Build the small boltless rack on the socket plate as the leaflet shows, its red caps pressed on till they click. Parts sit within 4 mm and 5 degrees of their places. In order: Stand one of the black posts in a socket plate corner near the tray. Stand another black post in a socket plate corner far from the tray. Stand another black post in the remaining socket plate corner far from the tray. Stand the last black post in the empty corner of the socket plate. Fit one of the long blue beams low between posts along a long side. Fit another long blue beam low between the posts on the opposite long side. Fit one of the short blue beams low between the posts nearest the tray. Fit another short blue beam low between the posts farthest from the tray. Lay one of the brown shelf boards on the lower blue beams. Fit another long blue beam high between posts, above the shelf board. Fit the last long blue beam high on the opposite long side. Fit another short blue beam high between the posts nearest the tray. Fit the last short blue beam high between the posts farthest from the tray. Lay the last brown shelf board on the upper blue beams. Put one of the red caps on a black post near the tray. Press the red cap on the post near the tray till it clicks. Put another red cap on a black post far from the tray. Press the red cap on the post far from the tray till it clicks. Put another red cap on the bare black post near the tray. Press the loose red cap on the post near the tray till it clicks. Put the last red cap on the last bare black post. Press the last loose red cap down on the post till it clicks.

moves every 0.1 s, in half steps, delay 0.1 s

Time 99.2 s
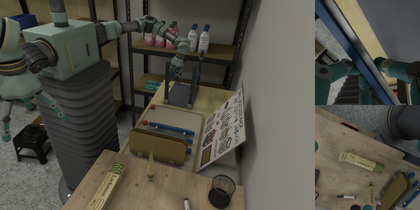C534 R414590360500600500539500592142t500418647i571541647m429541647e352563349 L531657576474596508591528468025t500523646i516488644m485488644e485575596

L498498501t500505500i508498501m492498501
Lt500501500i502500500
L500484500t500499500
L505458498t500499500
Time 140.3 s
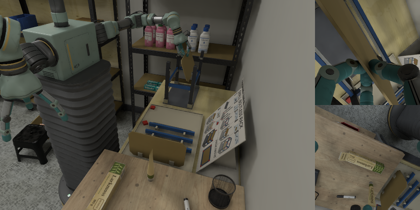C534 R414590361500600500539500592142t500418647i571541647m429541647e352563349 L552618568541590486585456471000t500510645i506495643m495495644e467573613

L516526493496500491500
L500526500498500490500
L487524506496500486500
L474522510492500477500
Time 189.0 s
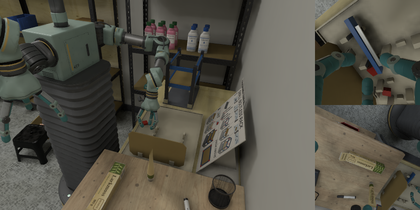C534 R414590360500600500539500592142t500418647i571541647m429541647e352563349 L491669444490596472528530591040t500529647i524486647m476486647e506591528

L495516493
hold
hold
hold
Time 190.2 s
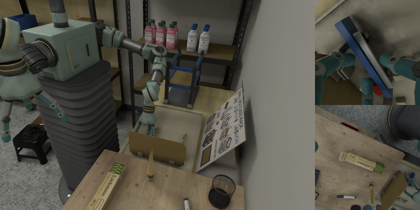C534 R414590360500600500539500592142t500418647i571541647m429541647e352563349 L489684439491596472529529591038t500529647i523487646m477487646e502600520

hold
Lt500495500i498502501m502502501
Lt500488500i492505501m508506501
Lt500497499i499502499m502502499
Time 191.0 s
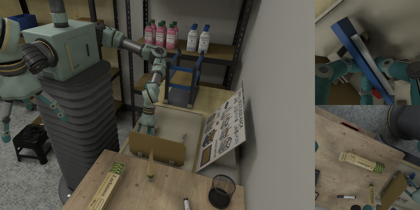C534 R414590360500600500539500592142t500418647i571541647m429541647e352563349 L489685439491596472529529591009t500517644i506492641m493492642e502601520

Lt500489495i494508495m507508495
hold
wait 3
L502496504
hold
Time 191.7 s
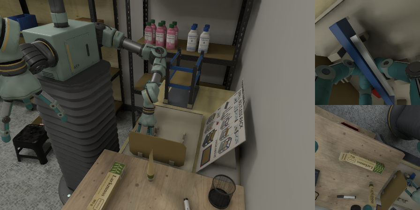C534 R414590360500600500539500592142t500418647i571541647m429541647e352563349 L489684439492596472529529591009t500517644i506492642m494492642e502601520

hold
hold
L500472511
L503444516
L505410522499506498500
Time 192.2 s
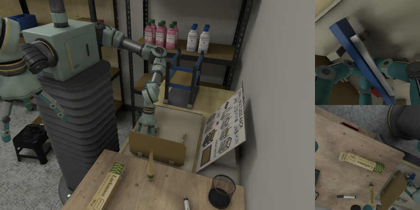C534 R414590360500600500539500592142t500418647i571541647m429541647e352563349 L490682440492596472529530591009t500517644i506492642m494492642e503598522

L503390523498514496500t500488495i492509494m508509494
L505370526498528495500t500486493i490510492m510510492
L507360532497540493500t500484492i488511490m513511490e515394535
L516358546495552489500t500483491i487512489m514512489
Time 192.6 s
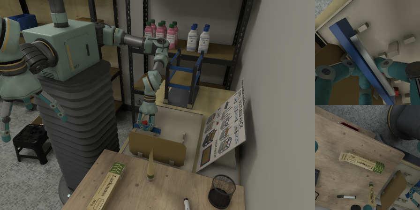C534 R414590360500600500539500592142t500418647i571541647m429541647e352563349 L491663443491595471539530587009t500517644i506492642m494492642e507583528

L523364562494560487500
L529374581495566485500t500484492
L535386594499570483500
L540398605501572482500
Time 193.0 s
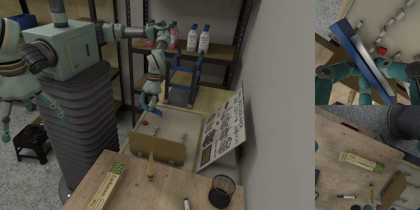C534 R414590360500600500539500592142t500418647i571541647m429541647e352563349 L495639454489595472570527566008t500517644i506492642m494492642e507565542

L545410611503572483500
L548420619503572483500
L550428622506570484500
L552436628508570483500
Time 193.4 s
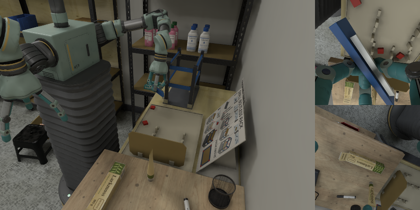C534 R414590360500600500539500592142t500418647i571541647m429541647e352563349 L502625472489597478592519534008t500517644i506492642m494492642e503557555

L555442629511568484500
L556450631511568486500e464458566
L558454632512566488500
L559458633512564488500
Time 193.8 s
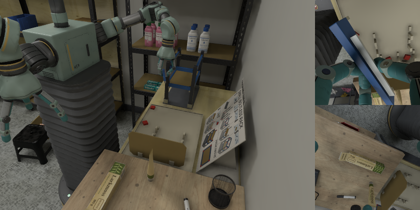C534 R414590360500600500539500592142t500418647i571541647m429541647e352563349 L513614498491599488599508489008t500517644i506492642m494492642e495547573

L559462633513564490500
L560466635514564492500
L560470635516562493500
L563474636516562493500e475496537
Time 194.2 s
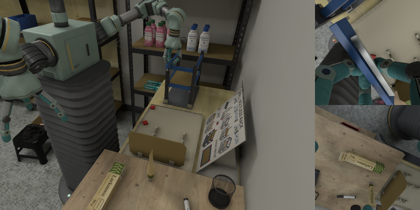C534 R414590360500600500539500592142t500418647i571541647m429541647e352563349 L524607521494600499588505453008t500517644i506492642m494492642e488544583

L563476636517562495500e480508535
L563480636515560495500e482514534
L563482636516560497500e488516527
L563486636517560499500e490518522
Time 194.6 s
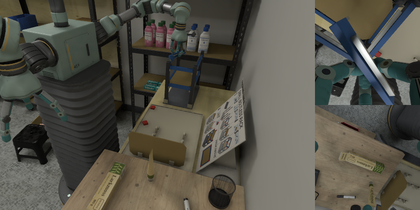C534 R414590360500600500539500592142t500418647i571541647m429541647e352563349 L535603546498600509565508424008t500517644i506492642m494492642e484546590

L563488636516560502500e496518515
L564492636516560502500e498516510
L564496636514560502500e503522507
L564502636514562502500e509520500
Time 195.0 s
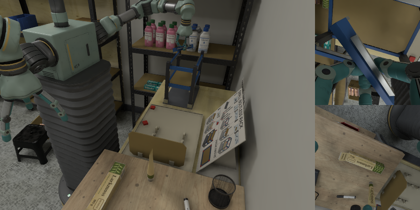C534 R414590360500600500539500592142t500418647i571541647m429541647e352563349 L547602570502598517534516407008t500517644i506492642m494492642e483549593

L564506636515562504500e514520492
L564516636514562507500e522524480
L564526629514562507500e533532470
L558546616512560508500
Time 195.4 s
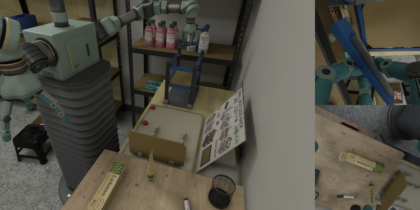C534 R414590361500600500539500592142t500418647i571541647m429541647e352563349 L559604595506597523497523403008t500517644i506492642m494492642e486553591

L551564596510552507500
L533574560506534504500
L517568523
L502544499
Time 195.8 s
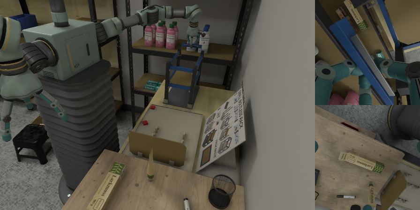C534 R414590361500600500539500592142t500418647i571541647m429541647e352563349 L567616610508596526469527409008t500517644i506492642m494492642e492562586

hold
Lt500489496i493508495m507508495
Lt500490496i494508495m506508495
hold
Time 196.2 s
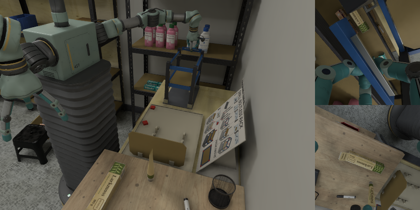C534 R414590361500600500539500592142t500418647i571541647m429541647e352563349 L567620610509596526469528409009t500517645i506492642m494492642e491563587

hold
hold
L497498497
hold
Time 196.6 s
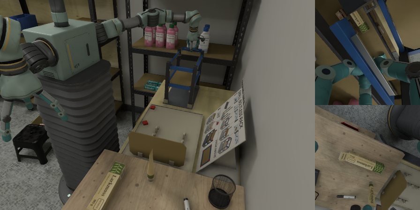C534 R414590360500600500539500592142t500418647i571541647m429541647e352563349 L567620610509596526469528409009t500517645i506492642m494492642e491563587

hold
L495496498
hold
hold
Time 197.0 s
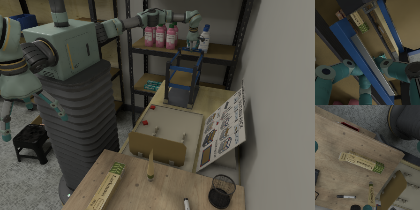C534 R414590361500600500539500592142t500418647i571541647m429541647e352563349 L567620610509596526469528409009t500517645i506492642m494492642e491563587

hold
L496498495497500503500
L496500491495498504500
L495500485495488504500
L492500482496476502500
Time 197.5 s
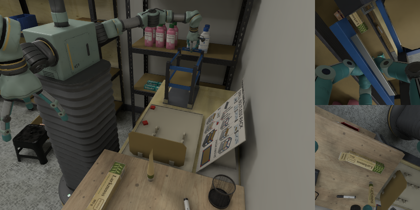C534 R414590361500600500539500592142t500418647i571541647m429541647e352563349 L567620609507597524469525408009t500517645i506492642m494492642e493563585

L488500483498474501500
L486500489500480500500
L484500494500494500500
L485498496500504500500t500488495i492509494m508509494
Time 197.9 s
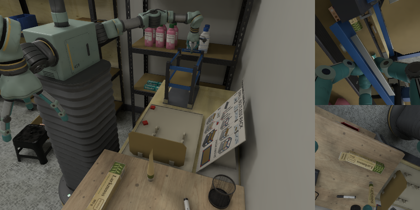C534 R414590360500600500539500592142t500418647i571541647m429541647e352563349 L566621606503597524482525405009t500517645i506492642m494492642e493563584

L485498491500514500500t500486493i490510492m510510492
L489496485500520500500t500484492i488511490m512512490
L492498486500520500500t500483491i486512489m513512489
L497498488499518498500
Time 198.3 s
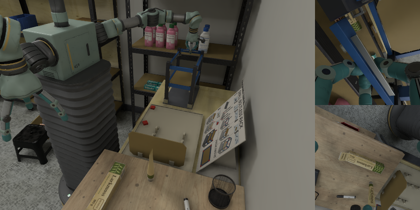C534 R414590361500600500539500592142t500418647i571541647m429541647e352563349 L564621604505597524474525407008t500517644i506492642m494492642e490562589

L497502493
L498504496
L497506499
L498510501
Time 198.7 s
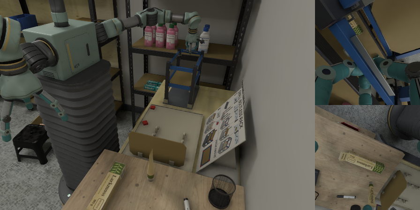C534 R414590360500600500539500592142t500418647i571541647m429541647e352563349 L565622603507597523468524408008t500517644i506492642m494492642e489563590

L497510499
L496510502
L497508503
L497508503
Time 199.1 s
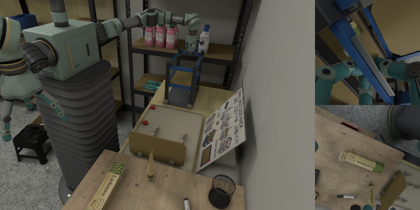C534 R414590361500600500539500592142t500418647i571541647m429541647e352563349 L565624603507597523468524408008t500517644i506492642m494492642e490564590

hold
hold
hold
hold
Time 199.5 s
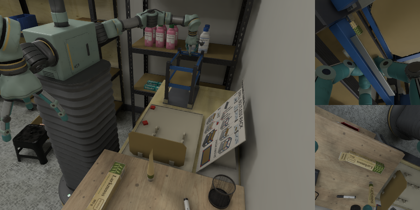C534 R414590360500600500539500592142t500418647i571541647m429541647e352563349 L565625604507597523468524408008t500517644i506492642m494492642e490564590

hold
L496496502
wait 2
L496500502t500486493i489510491m511510491
Lt500497498i501503499m499503499
L496500502t500509502i515495504m485495504
Lt500514503i520492505m480492505
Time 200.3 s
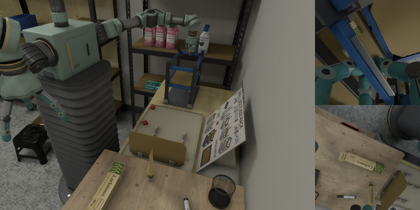C534 R414590360500600500539500592142t500418647i571541647m429541647e352563349 L565626604507597523468524408012t500519645i508492642m492492642e490564590

Lt500514502i522492504m478492504
Lt500508501i512495502m488495502
Lt500502500i504499501m496498501
hold
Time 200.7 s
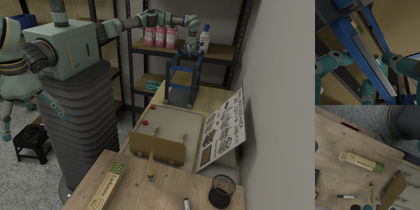C534 R414590361500600500539500592142t500418647i571541647m429541647e352563349 L565626604507597523468524408046t500531647i527485647m473484647e490565590

Lm501500500
hold
L495496498
hold
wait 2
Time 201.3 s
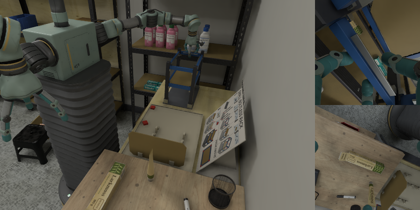C534 R414590361500600500539500592142t500418647i571541647m429541647e352563349 L565626604507597523468524408046t500531647i527485647m473484647e489564590

L496468495
L494440487t500495500i495502500m504502500
L489410470i495503500m505503500
L483406451501498502500t500495500i495503500
L472424412502482504500t500495500i495503500m505503500
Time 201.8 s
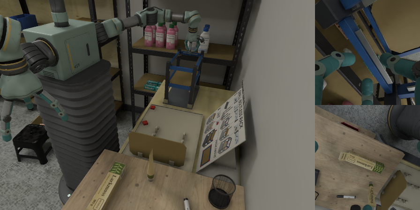C534 R414590361500600500539500592142t500418647i571541647m429541647e352563349 L564616601508597523468524408037t500527647i523487647m477486647e488558590

L465454378502462504500t500497500i498501500m502502500
L458484355502446505500t500494498i492505497m508505497
L457500348502438505500t500497500i498501500m502502500
L455510349501434506500t500492497i490506495m510506496
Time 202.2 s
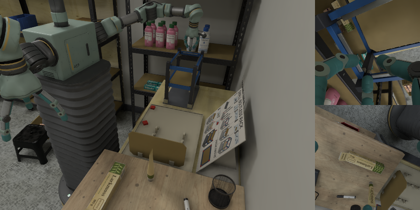C534 R414590360500600500539500592142t500418647i571541647m429541647e352563349 L558608579500597525489525404025t500521646i517490646m482490646e491552584

L453512350502434504500t500500501i502499501m499499501
L452514353503434501500
L452516353502434499500
L450518354501434497500
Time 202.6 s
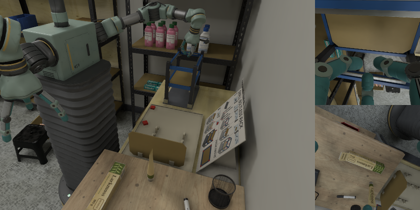C534 R414590360500600500539500592142t500418647i571541647m429541647e352563349 L550611552488596524528527408023t500520646i517490646m483490646e497552573

L450518354503434497500t500501500
L451516355505436496500
L453518355504436494500
L451518355503434492500
